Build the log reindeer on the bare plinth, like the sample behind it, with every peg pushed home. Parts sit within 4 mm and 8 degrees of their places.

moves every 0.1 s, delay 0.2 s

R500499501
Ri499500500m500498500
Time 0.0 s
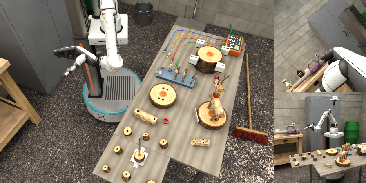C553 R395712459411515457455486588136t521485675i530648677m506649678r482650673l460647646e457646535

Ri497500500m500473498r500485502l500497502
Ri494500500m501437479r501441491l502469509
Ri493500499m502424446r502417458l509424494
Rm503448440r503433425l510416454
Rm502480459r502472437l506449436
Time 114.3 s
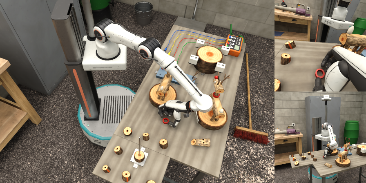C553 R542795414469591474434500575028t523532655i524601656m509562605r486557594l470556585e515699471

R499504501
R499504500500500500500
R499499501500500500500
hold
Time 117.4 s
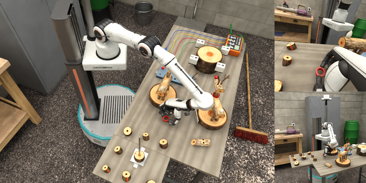C553 R543786413471592472430500572018t524539655i524593656m509563594r486559584l469558576e514688473

R497440502500482500500t501505499m500501497r500501497l500501498
R498439502500482501500i501495498m500501497r499501497l500501497
R498440502500482501500t500506498m500501497
R498443504500482501500r500501498
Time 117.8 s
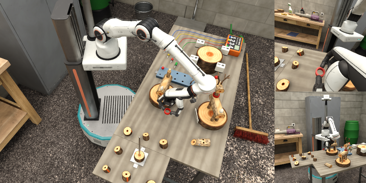C553 R542762413481592466414501551018t525539655i525593656m509563592r486560582l469559574e508665482

R498449510500482501500i501494498r500501499
R498458518499482502500t501506498
R500467528499481501500
R501476537500481501500
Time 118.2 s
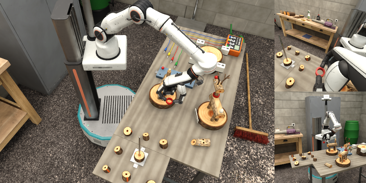C553 R542739416491592462403501526018t524540654i525593656m509564589r486561580l469559573e500648494

R501486547500482501500
R502494553500482501500
R502497558500482500500
R502499558500482500500
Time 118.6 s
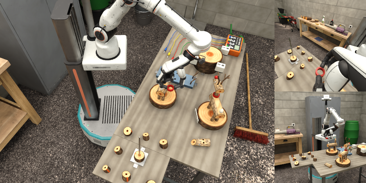C553 R544731433502592460400500497017t525540654i525593656m509564589r486561580l469559573e489635509

R502500557501482500500
R503502554501483501500
R502505545501486501500
R501509533501490500500
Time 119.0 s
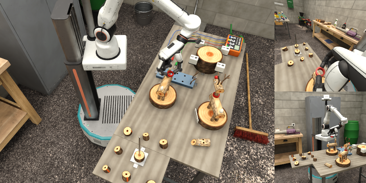C553 R546731458513591461405500469017t525540654i525593656m509564589r486561580l469559573e478629521

R500513518502495500500
R500514506502498500500
R500509500
R499503500t500505499i500495499
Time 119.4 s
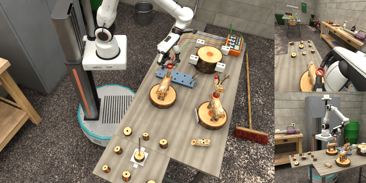C553 R547736471517591463410500457017t525540654i525593656m509564589r486561580l469559573e476628524

Rm500500499
Rt500503499i500497499m500500501
Rt500502499m500499503r500499502l501499502
Rm500499504r500499503
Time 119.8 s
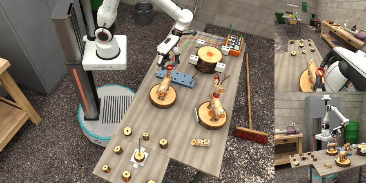C553 R547737471517592464410500457018t525540655i524593657m509564589r486561580l469559573e477628524

R500499499m500499503r500499503l501499503
hold
R499500499
hold
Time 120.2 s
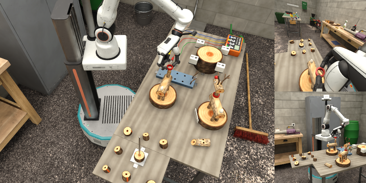C553 R548737471517592464410500457018t524539654i524593656m509563593r486559583l469558576e477628524

Rt501503499m500500501r500500501
hold
R500500500
R500503501
R500505501
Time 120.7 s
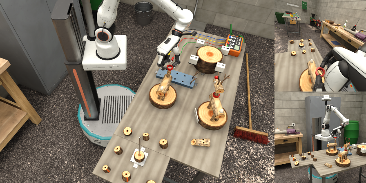C553 R548737471517592464410500457018t525539654i524593656m509563594r486559584l469558576e477628524

R500505501499500499500
R500505501
R499505500
R499505500
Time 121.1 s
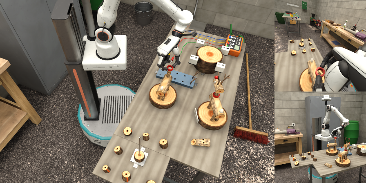C553 R548740471518591464410501457018t525539654i524593656m509563594r486559584l469558576e478628524

R499505500
R499505500
R499505500
R499505500
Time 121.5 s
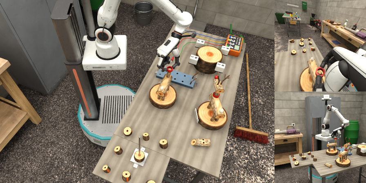C553 R548742471518591463410501457018t525539654i524593656m509563594r486559584l469558576e479629524

R499505500
R499505500
R499505500
R499505500
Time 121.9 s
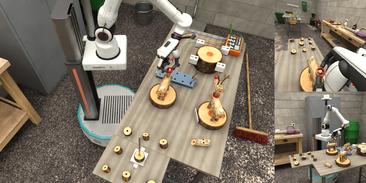C553 R548745471518591463410501457018t525539654i524593656m509563594r486559584l469558576e481629524

R499505500
R499505500
R499505500
R499505500
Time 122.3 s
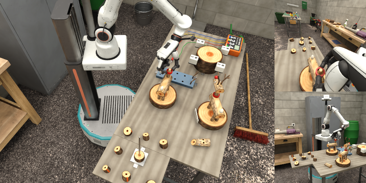C553 R548747471518591464410500457018t525539654i524593656m509563594r486559584l469558576e482630524

R499505500
R499505500
R499505500
R499504500
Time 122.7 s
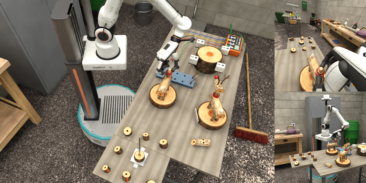C553 R548750471518591464410501457018t525539654i524593656m509563594r486559584l469558576e483631523

R499504500
R499505500
R499505500
R499505500
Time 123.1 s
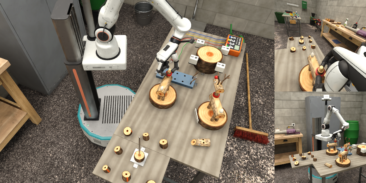C553 R548752471518591464410501457018t525539654i524593656m509563594r486559584l469558576e485631523

R499505500
R499505500
R499505500
R498505500
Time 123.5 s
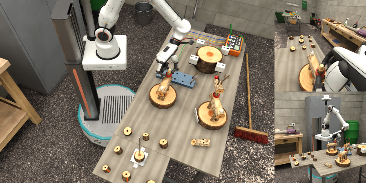C553 R548754471518591463410501457018t525539654i524593656m509563594r486559584l469558576e486632523

R498505500
R499504500
R499502500
hold
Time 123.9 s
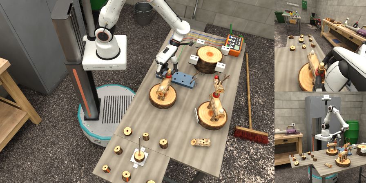C553 R548757471518591464410501457018t525539654i524593656m509563594r486559584l469558576e487632523

R499500500
hold
hold
Rt499503500m500500501
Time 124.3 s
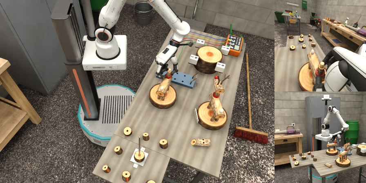C553 R548757471518591464410501457018t525539654i524593656m509563594r486559584l469558576e488632523

Rt500501500i500499500
R499499500t501500500i500501500m500500499
Rt501499500m500500499
Rt500498500i500502500
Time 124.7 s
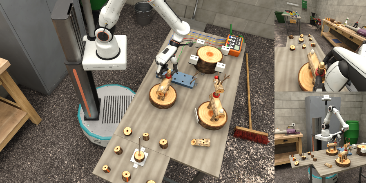C553 R548757471518591464410501457018t525538655i524593657m509563595r486559584l469558576e487632523

Rt500497500i500502500
Rt499496500i499503500
Rt499496500i499505500m500499505r500500503l500499502
Rt499497500m500499508r500498506
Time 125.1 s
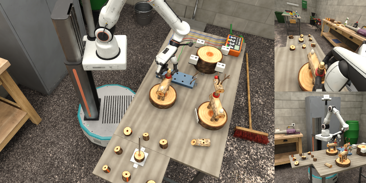C553 R548757471518591464410501457022t525536655i524596657m509563594r486559584l469558576e487632523

Rm500500508r500498507l500499502
Rt499499500m500500505r500498504l500500502
Rm500500503r500500503l501500502
Rr500500502l501500502
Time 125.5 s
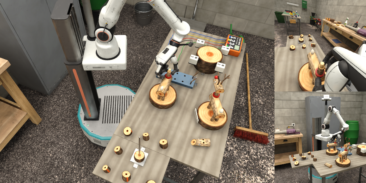C553 R548757471518591464410501457028t524532655i523600657m509562603r486557591l469556579e487632523

Rm500500501l500500502
R499499500l500500502
R498494502l500500502
R497486505l501500502
R496480508
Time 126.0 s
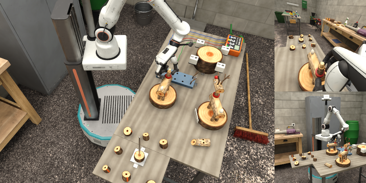C553 R547757472518591464410501457028t523532655i523600657m509562605r486557593l469556582e487632523

R495478509l501499501
R495477508m500500501l500499501
R495477508
R495480507
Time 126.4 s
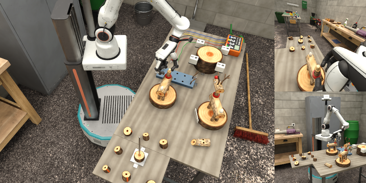C553 R546749475518591464410501457028t523532655i523600657m509562605r486557593l470556584e480629525

R496484506
R497490504
hold
R499499500
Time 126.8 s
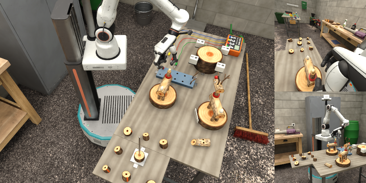C553 R544741478518591464410501457028t523532655i523600657m509561606r486557593l469555584e475627526

hold
hold
Rt500499502i500503503m500500501
Rt501491512i500514514m499502518
Rt501475521i501531521m498521550
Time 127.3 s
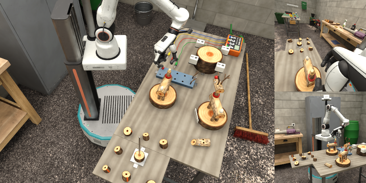C553 R544740478518591464410501457029t523532655i523601658m509561606r486557593l469555584e475627526

Rt501465518i506539514m499565565
Rt498466507i507525505m501580547
Ri506509500m502560517
Rt498491498i505505499m501527501
